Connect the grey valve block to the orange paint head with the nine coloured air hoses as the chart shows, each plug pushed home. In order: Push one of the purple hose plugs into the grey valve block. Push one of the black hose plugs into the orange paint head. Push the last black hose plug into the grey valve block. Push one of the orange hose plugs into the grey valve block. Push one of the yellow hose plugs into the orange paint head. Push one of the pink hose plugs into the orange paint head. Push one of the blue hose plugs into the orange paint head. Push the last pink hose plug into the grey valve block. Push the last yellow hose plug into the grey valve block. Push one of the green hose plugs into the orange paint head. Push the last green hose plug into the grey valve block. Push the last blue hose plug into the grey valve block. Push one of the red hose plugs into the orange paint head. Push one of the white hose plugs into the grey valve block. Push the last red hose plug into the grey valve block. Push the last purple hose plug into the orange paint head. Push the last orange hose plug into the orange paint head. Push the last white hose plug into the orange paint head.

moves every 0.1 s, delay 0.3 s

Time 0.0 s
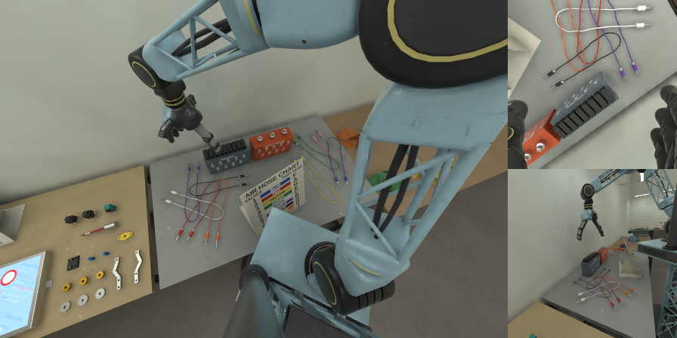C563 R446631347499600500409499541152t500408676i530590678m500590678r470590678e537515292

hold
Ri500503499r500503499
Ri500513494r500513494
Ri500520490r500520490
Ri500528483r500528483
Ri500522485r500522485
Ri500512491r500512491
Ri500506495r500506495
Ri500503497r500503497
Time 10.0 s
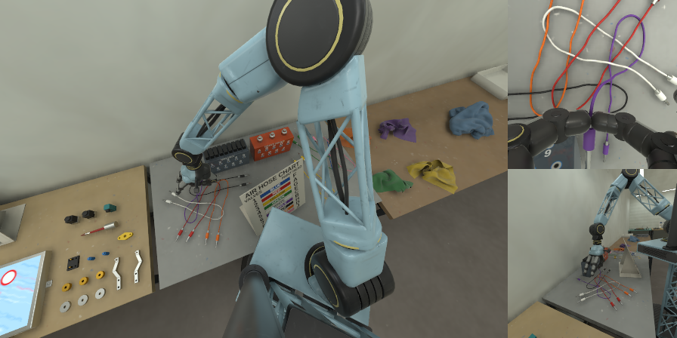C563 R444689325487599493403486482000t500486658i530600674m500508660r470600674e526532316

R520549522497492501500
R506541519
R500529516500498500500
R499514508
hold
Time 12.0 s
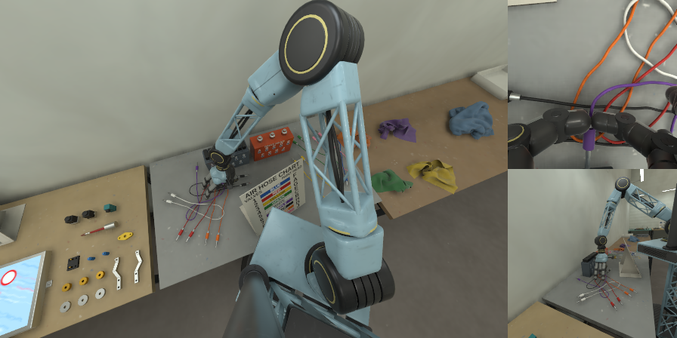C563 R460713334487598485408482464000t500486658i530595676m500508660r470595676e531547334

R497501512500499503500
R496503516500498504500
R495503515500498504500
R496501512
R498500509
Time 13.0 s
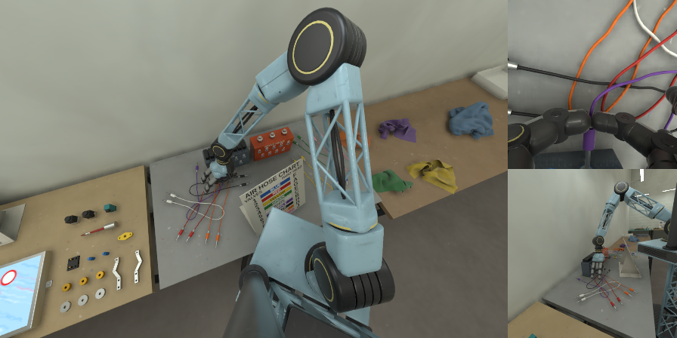C563 R457713343481597486411477460000t500486658i530595676m500508660r470595676e536551338

R499496503510494505500
R499498505510494505500
R498499506510493506500
R497499509509494505500
R497499511507496504500
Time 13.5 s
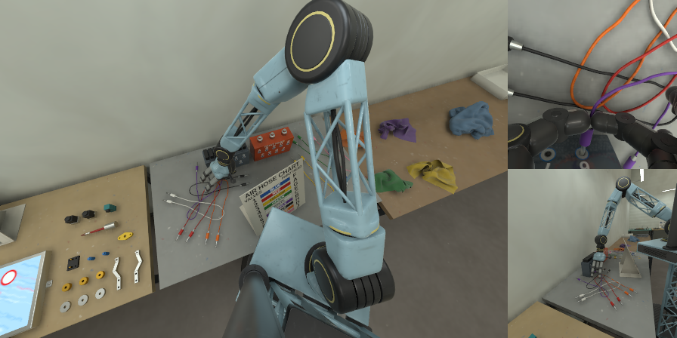C563 R456711345474597498417477449000t500486659i530595676m500508660r470595676e532545332

R495498513
R494498517
R495498517
R495498515
hold
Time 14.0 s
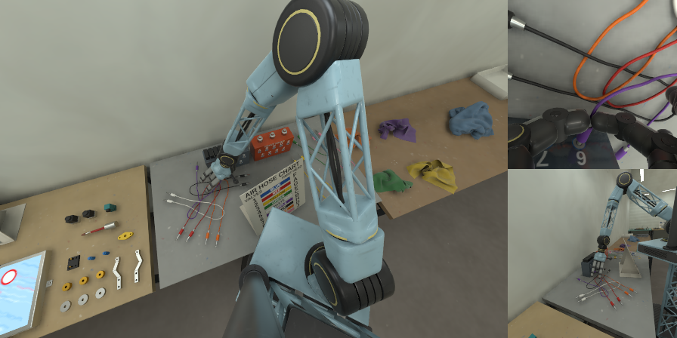C563 R455712349469595505422477441000t500485660i530595676m500509660r470595676e527543329

hold
R499498503
R501498499
R501498498
hold
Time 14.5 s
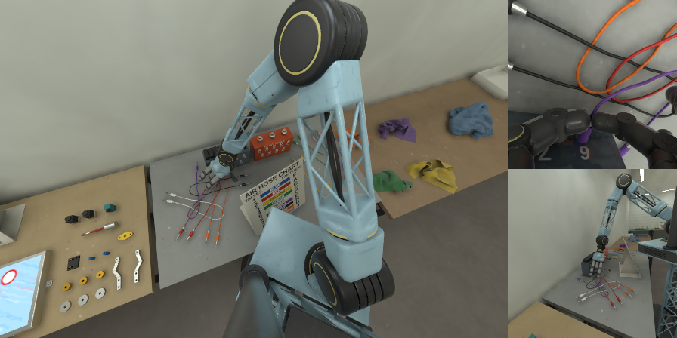C563 R454712350469595505422478441000t500485660i530595676m500509660r470595676e527543329

hold
Rt500506495i500502499m500491495r500502499
Rt500500497i500513494m500500498r500513494
Rt500494498i500522487m500510499r500522487
Rt500491499i500521487m500513500r500521487
Rt500492499i500516489m500512501r500516489
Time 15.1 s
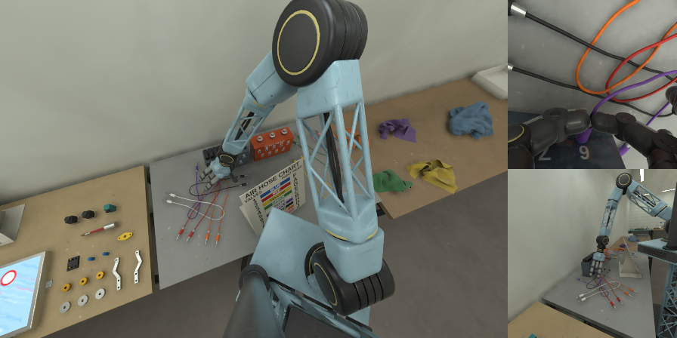C563 R454711349469595505422478441000t500485660i530596675m500509660r470596675e527543328

Rt500495500i500511491r500511491
hold
hold
Ri500504496r500504496
hold
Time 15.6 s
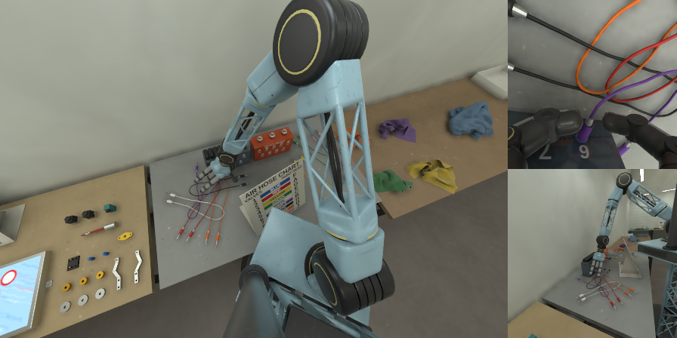C563 R455711349469595505422478441022t500477658i530622659m500522660r470622659e527543328

R505493495500498500500m500499500
R514480486500496499500i500503497r500503497
R520475483499492499500
R520480486498487498500e543494506
R519488493498483496500e541503512
R517491494498481496500i500503497r500503497e537506512
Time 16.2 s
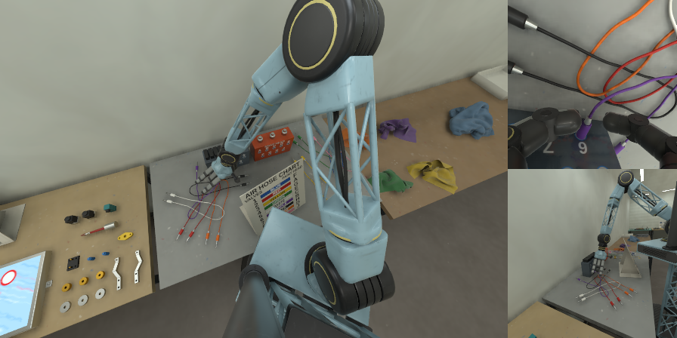C563 R459705345470595504425478437022t500476658i530621660m500521660r470621660e535538326

R521493494497475494500e537512517
R525497495497468491500e534518521
R527503496498465490500i500503497r500503497e524519520
R527507494499467490500
R523511494500473491500i500503497r500503497
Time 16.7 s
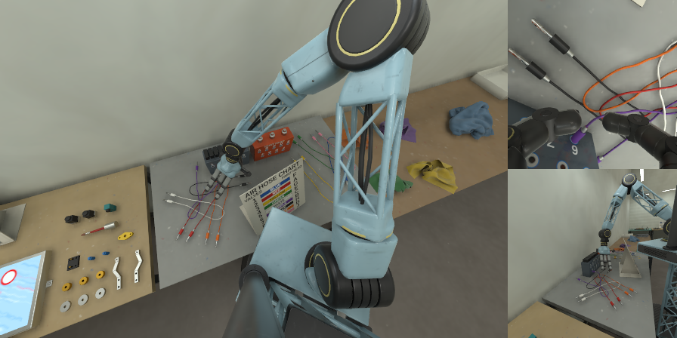C563 R470700341480598491454482413022t500476658i530619662m500521660r470619662e553541332

R518516496501480493500i500506494r500506494
R510514498501488496500
R504507498500495498500
hold
hold
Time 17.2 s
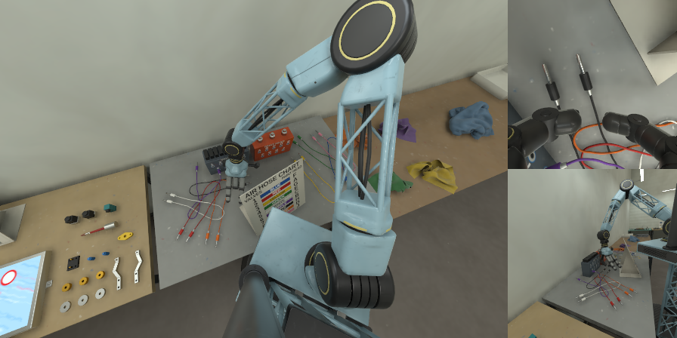C563 R481706339498599487492486401022t500476658i530618662m500521660r470618662e554547337

R498505499503496490500e479508505
R497512499506493481500e459518510
R494519499507491478500e444523509
R496523499507492480500e441522505
R499522499505494486500i500503497
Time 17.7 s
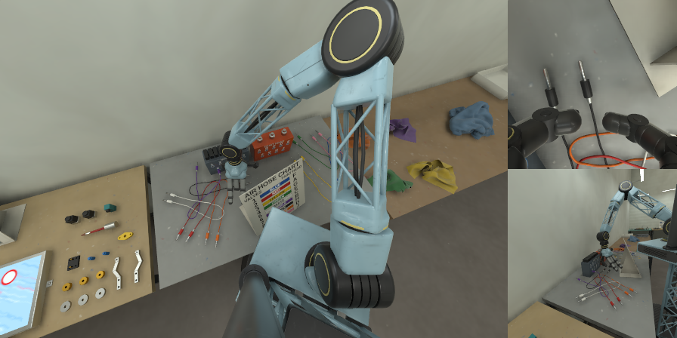C563 R480708338511599490497490401022t500476658i530619662m500521660r470619662e546551340

R499520499
R500514500i500503497
Ri500503497
hold
Ri500505496r500506494
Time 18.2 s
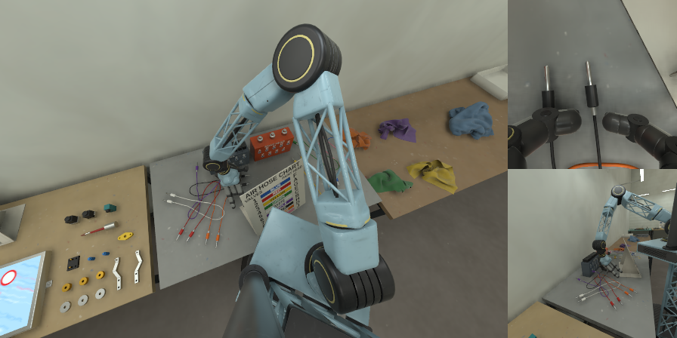C563 R480719338531595497504496400022t500476658i530617664m500521660r470619662e528560342

Rr500507493
hold
Rt500501500i500505496r500508493
R501500500i500504496r500507492
Rr500504496
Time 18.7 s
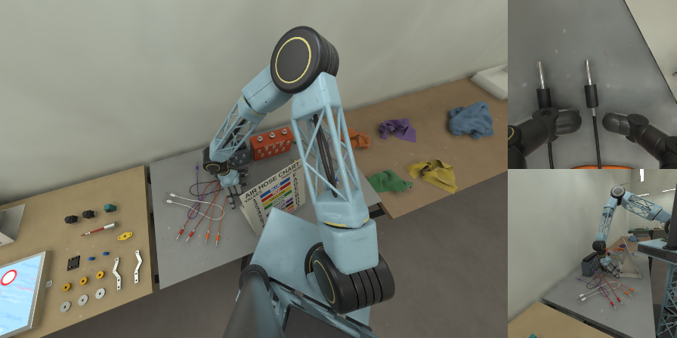C563 R480719338531595498504496400022t500476658i530620661m500521660r470620661e528560343

Ri500504496r500502498
Rr500503497
hold
Rt500502500i500504496m500498500r500502498
R501502498t500505500m500495500
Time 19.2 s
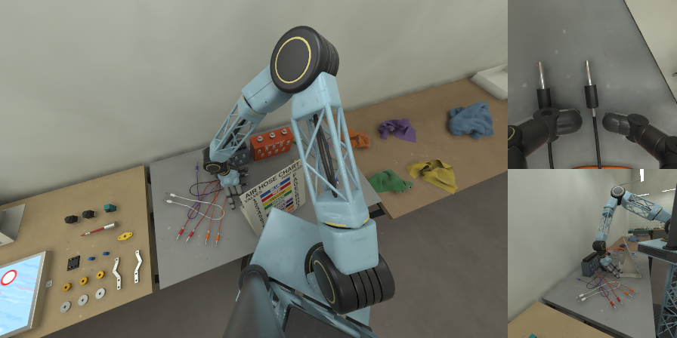C563 R480719338531595498504497400021t500477658i530621660m500521660r470623659e528560342

R502503496
Rt500504500m500495500
Rt500503500i500504496m500495500
Rt500503500m500495500
Rt500504500m500495500
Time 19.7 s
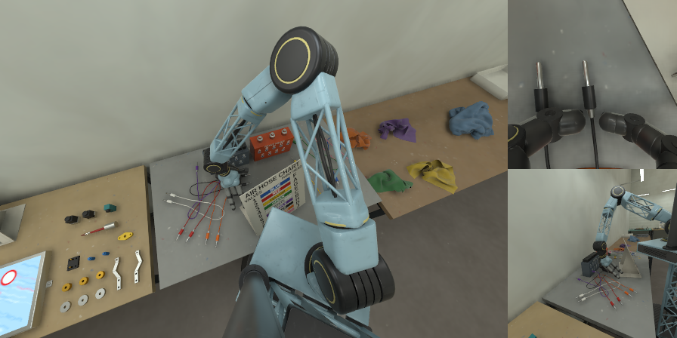C563 R481719337531595498504496400012t500481658i530620661m500516660r470622659e528560343

Rt500504500m500495500
Rt500504500m500495500
Rt500500499m500499500
Rt500502498i500504496m500496497r500501499
R500497500t500505497i500500499m500492495r500498502
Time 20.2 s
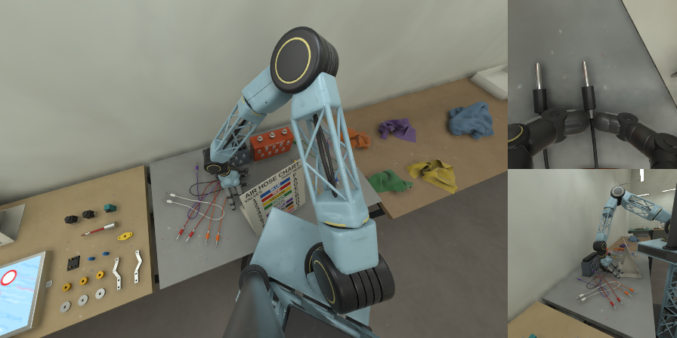C563 R481720337531595497503496400002t500485658i530620661m500510661r470622659e528560343

R500493498501501501500t500507496i500496503m500490494r500493505
R500488492501505506500t500506497i500494504m500492496r500491507
R500487486501509512500t500503498i500495503m500495498r500492506
R501493482501514518500
R500502481501516521500t500503498i500502499r500499500
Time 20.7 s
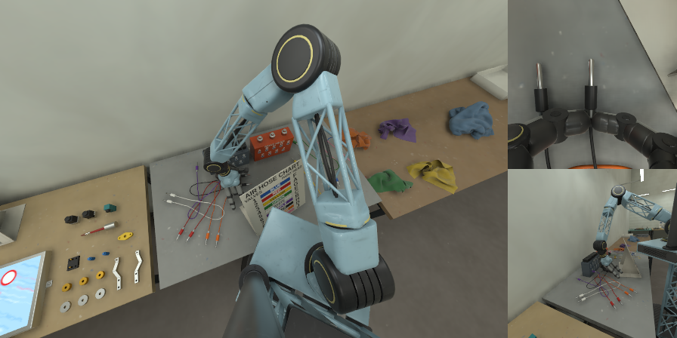C563 R481717336528596497501497400000t500486658i530612667m500509659r470613666e530557341

R500510485501513517500t500504498i500503498m500494497
R499513490501509510500t500505498m500493496r500501499
R499511495i500502499m500492496
R500505498t500506497m500491495
R500504499501501500500r500503498
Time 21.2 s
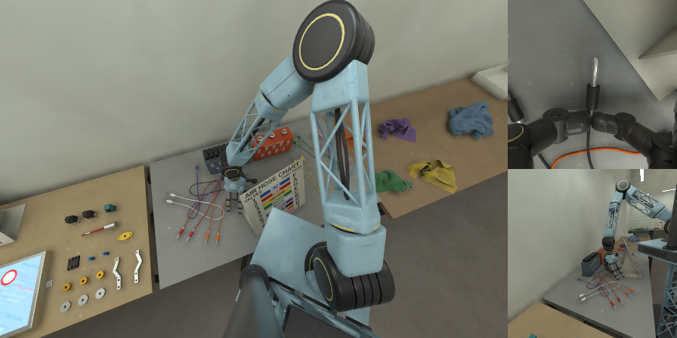C563 R479718329501600497480497402000t500486657i530606671m500508660r470605672e537549337

hold
hold
Ri500501499
Rt500501498i500505496m500497497r500505497
Rt500494500m500507499r500512491
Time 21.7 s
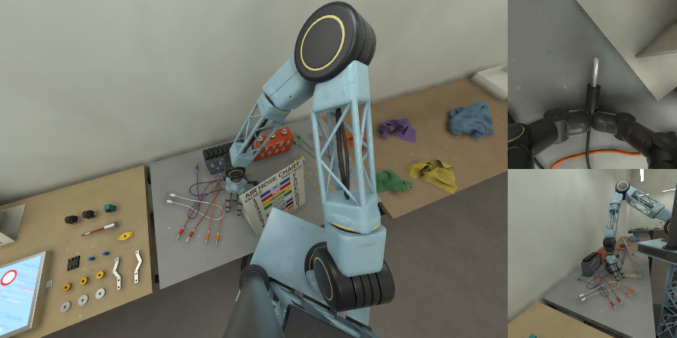C563 R479719328498600495479494402000t500487658i530608670m500508660r470605672e539550338

Rt500489502i500515488m500513500r500519485
Rt500489502m500514501r500516487
Rt500493500i500510492m500509501r500510492
Rm500503501r500505495
Rr500505496
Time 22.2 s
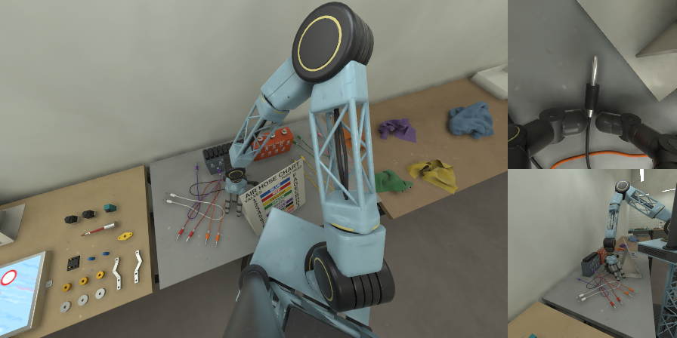C563 R480720328499600496479496402016t500479658i530620661m500518660r470618663e537550337

Rr500505496
hold
R500497500500502500500r500503497
R499486500500510500500
R499475500500521500500
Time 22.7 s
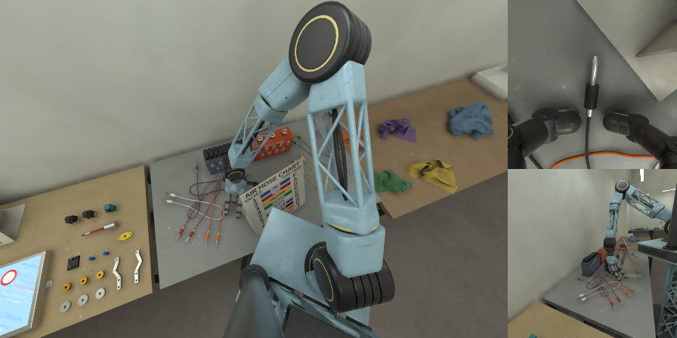C563 R480720328499600497479497402023t500476657i530625657m500522660r470624658e536549337

R499473499500531500500
R498478499500537500500
R497483499500539500500
R497486499500539500500
R499488499500539500500
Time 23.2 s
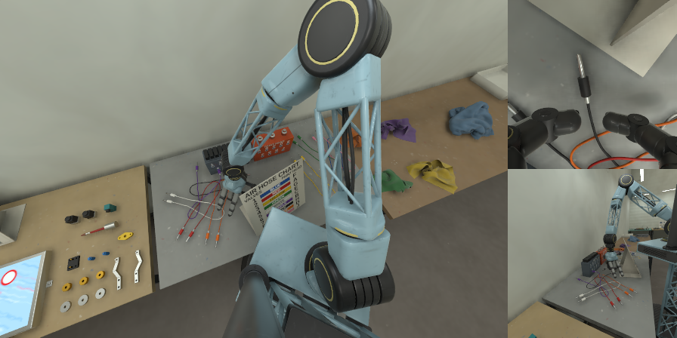C563 R479710328498600497442497419023t500476657i530625657m500522660r470625657e537540328

R498489500500540500500
R499490500500540500500
R499492500500539500500
R500493500500539500500
R500494499500539500500
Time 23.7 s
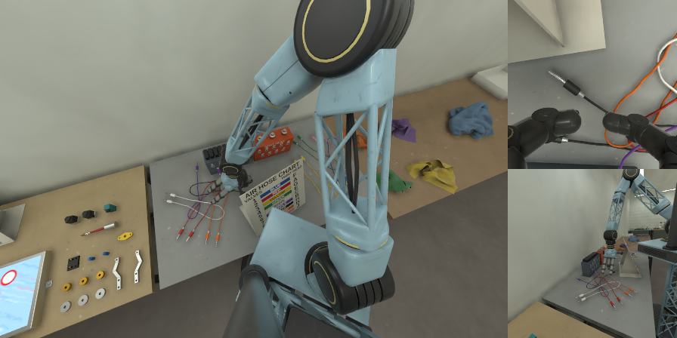C563 R478704328496600499403496477023t500476657i530625657m500522660r470625657e532531317

R500495499500540499500
R502497499500540499500
R502498500501539500500
R504499499501539500500
R505501499500539500500
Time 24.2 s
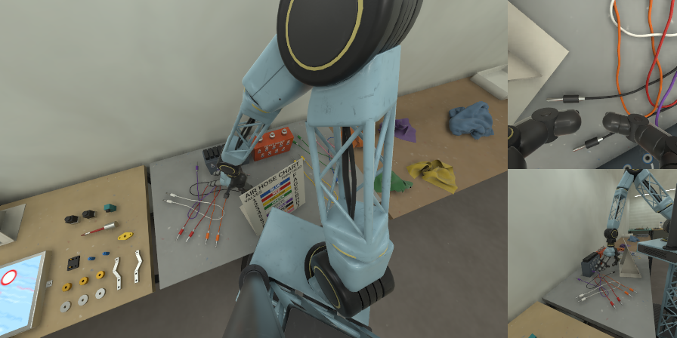C563 R478701328497600501412497547023t500476657i530625657m500522660r470625657e524526307

R507502500500539500500
R508503500500539500500
R508504499501539499500
R508506500501538499500
R508508500500535500500
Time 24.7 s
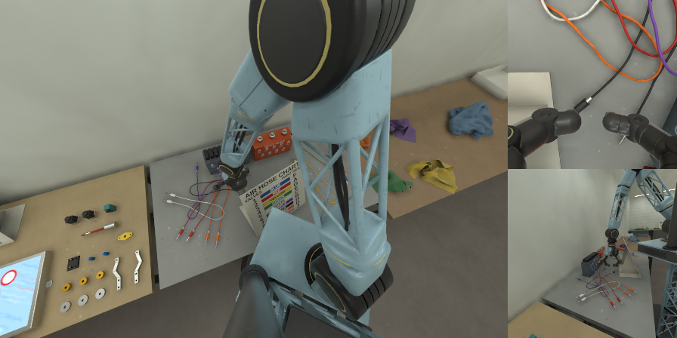C563 R481702328498600503463497593023t500476657i530625657m500522660r470625657e516525300

R508511500500528500500
R506512500501520500500
R502509500501510500500
R501503500
R501499500500500500500
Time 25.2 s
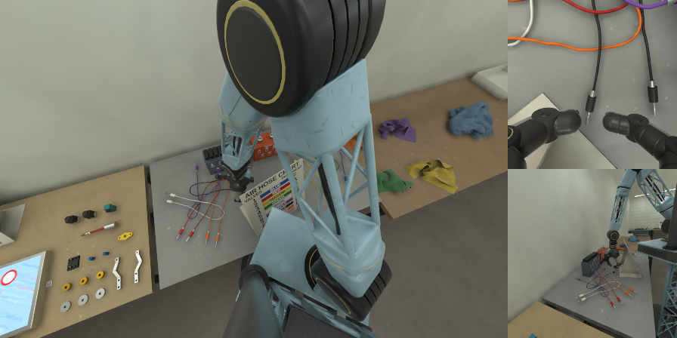C563 R484706328501600503519497598023t500476657i530625657m500522660r470625657e508527297

hold
hold
R495516502500502500500
R490530503500505500500
R490534503
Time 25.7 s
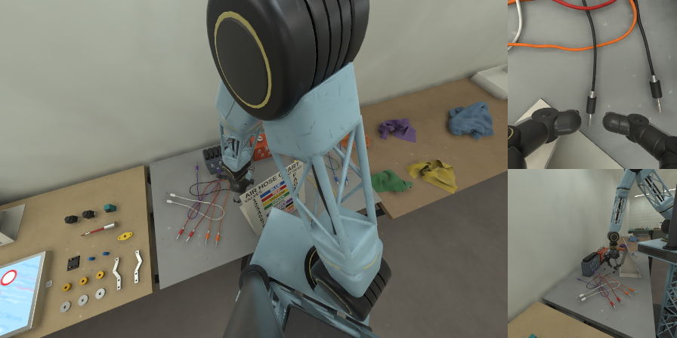C563 R485707328501600504522496598023t500476657i530625657m500522660r470625657e508527298

R496525501500502500500
R501513500
hold
hold
hold
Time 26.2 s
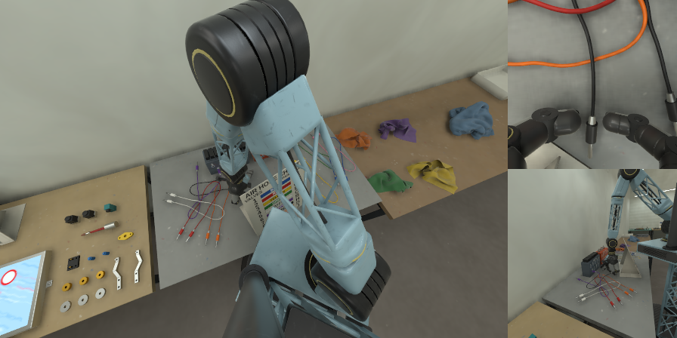C563 R481720329501600503527497596023t500476657i530625657m500522660r470625657e498538305

hold
hold
R501500500t500504501m500496500
R501500501t500505501m500494500
R501500501t500505500
Rt500504500m500494500
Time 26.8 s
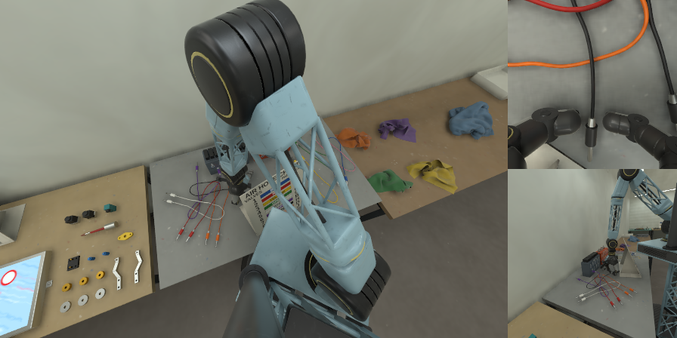C563 R482720329501600503527497596023t500476657i530625657m500521660r470625657e498538305

Rt500504500m500494500
Rm500494500
Rt500504499m500494499
Rt500504499m500495499
Rt500501499m500498499
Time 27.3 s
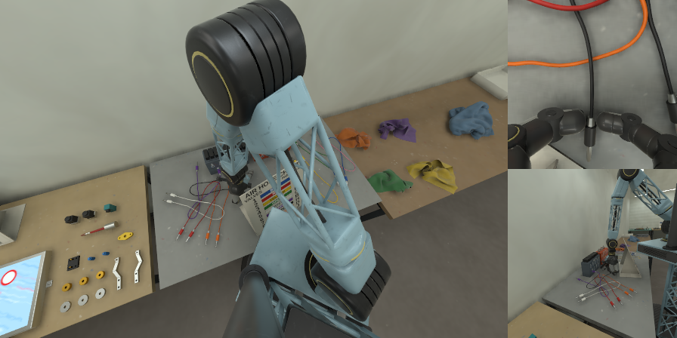C563 R482720329501600503526497596008t500482658i530625657m500513661r470625657e498538305

Rt500502498i500498502m500495497r500496504
R500497500t500504497i500494505m500491495r500493506
R500492500500499500500t500505496i500491508m500491494r500493506
R500482500500493500500t500506497i500492507m500490495r500492506
R499474501500486500500t500505498i500492506m500492496r500492506
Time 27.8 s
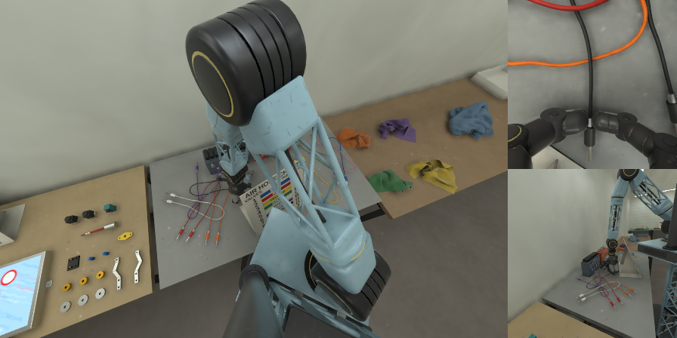C563 R482720329501600503527497596003t500483658i530624658m500510660r470623658e498538305

R501471501501475500500t500503499m500495498r500492506
R503473501501466501500i500499500r500493505e533480496
R506478502501461501500i500505496r500497502e538484504
R508481504500461501500r500500499e539487508
R508485504500462501500e538491511
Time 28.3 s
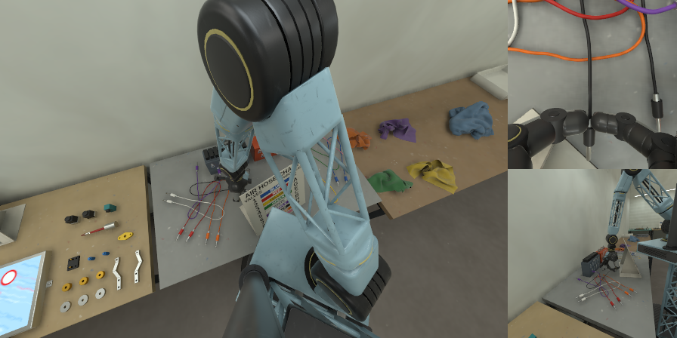C563 R482709329500600505501495600002t500484658i530609670m500509660r470611668e509528300

R509488503500464502500i500507495r500501499
R511491505500467502500
R512492506500470502500
R511494507499472502500
R514496509499473502500e535502516
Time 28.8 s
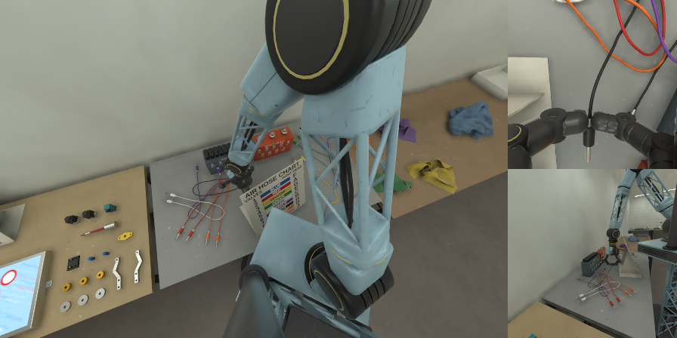C563 R485700331494600504438493578002t500484658i530612668m500509660r470610668e528524305

R518498512499473502500e531503514
R520499513499473502500e530504512
R525501517499473502500e535506515
R531504521499474502500e539509518
R535506523498475503500e540511519
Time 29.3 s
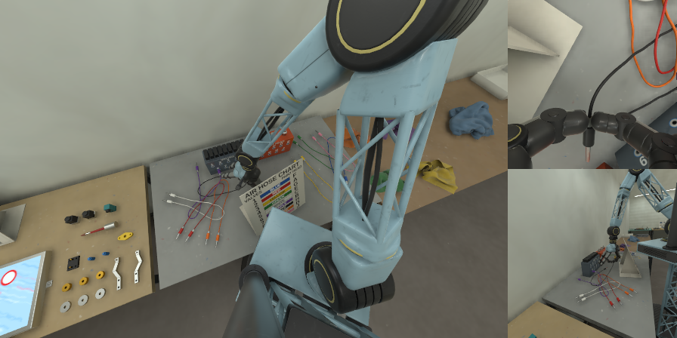C563 R493698336490600500408491538002t500484658i530615665m500509660r470610668e544524312

R538508525498478503500e537513518
R540509528498480502500e533513516
R544511529498482502500e536516517
R546512530498483502500
R547513530498485502500
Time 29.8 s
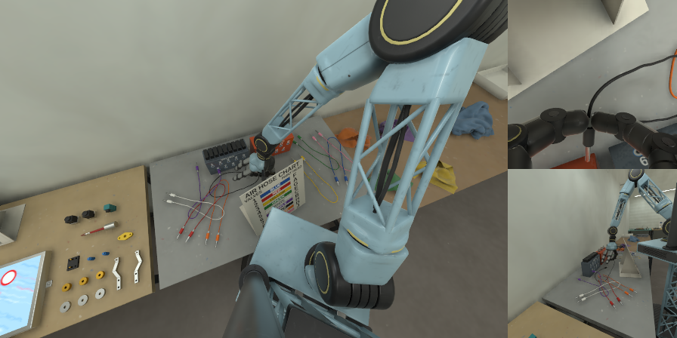C563 R510701347487599493401487496002t500484658i530615665m500509660r470610668e563530321

R546515529498487502500
R540516526499489502500
R530518520499492501500
R518515513499495500500
R507509506
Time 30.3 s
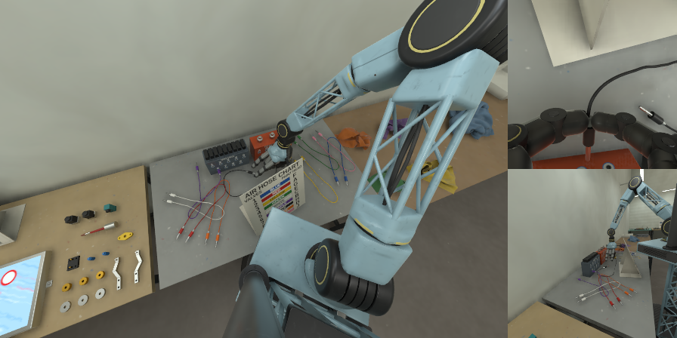C563 R533707362487598486406483469002t500484658i530615665m500509660r470610668e587542329

hold
hold
hold
hold
hold
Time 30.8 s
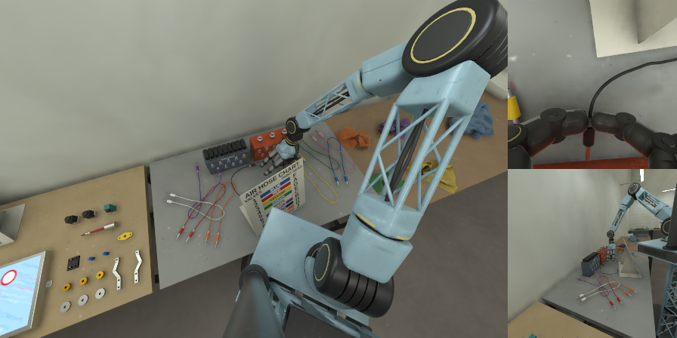C563 R540712366487598484409482464002t500484658i530615665m500509660r470610668e590546332

R498498508506502502500
R497497515511505503500
R499497512509504502500
hold
hold
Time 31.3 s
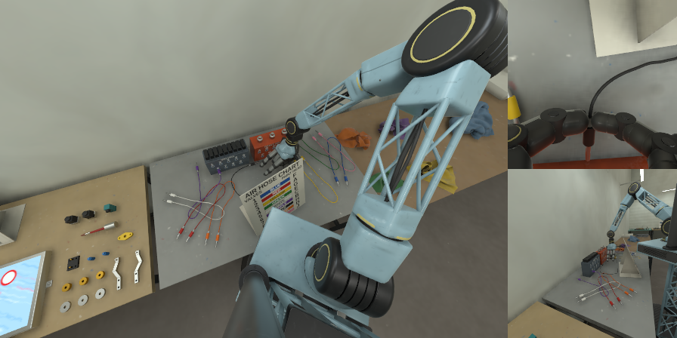C563 R539712368485598489408482465002t500484658i530615665m500509660r470610668e589545330

hold
R499501501495499500500
R498503503490497500500
R499503504491497500500
hold
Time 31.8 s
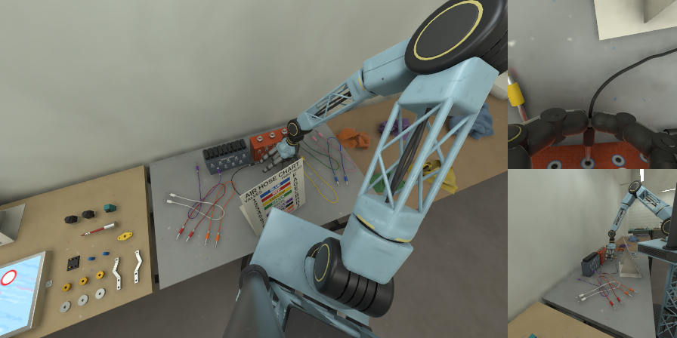C563 R539712371484599494408483466002t500484658i530615665m500509660r470610668e590545331

hold
hold
hold
R501499498505503502500
R502498496509504504500
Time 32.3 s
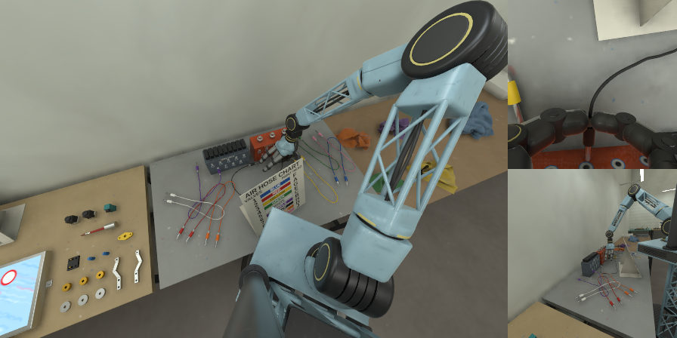C563 R538712372484598484409480465002t500484658i530615665m500509660r470610668e592549333

R502498496508503503500
hold
hold
hold
hold
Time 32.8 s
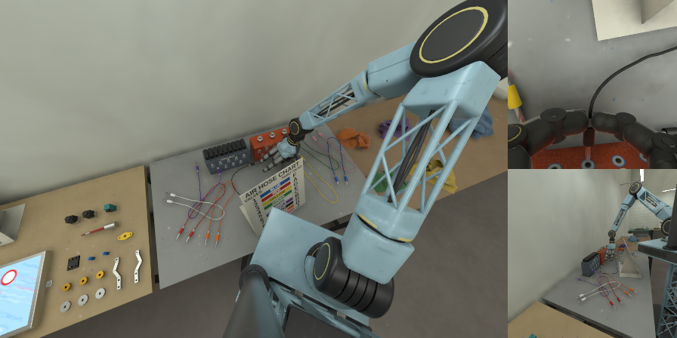C563 R539712371481598494408480467002t500484658i530615665m500509660r470610668e593545330

hold
R500499500497499500500
R501498501495499499500
R500498502496499499500
R499499503
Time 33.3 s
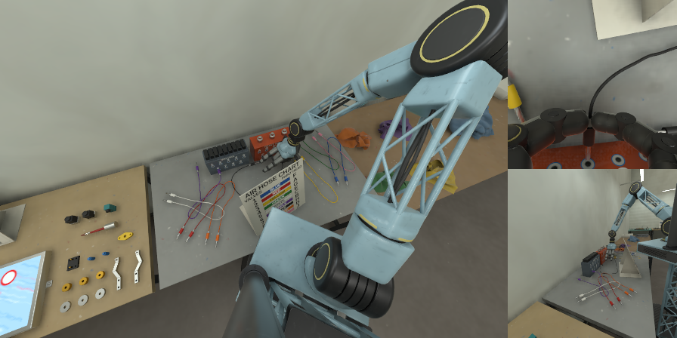C563 R539712371481598494408480467002t500484658i530615665m500509660r470610668e594546330

R498500504500499500500
R498500506502499501500
R497500507506497503500
R498499506511495505500
R498499506513494506500
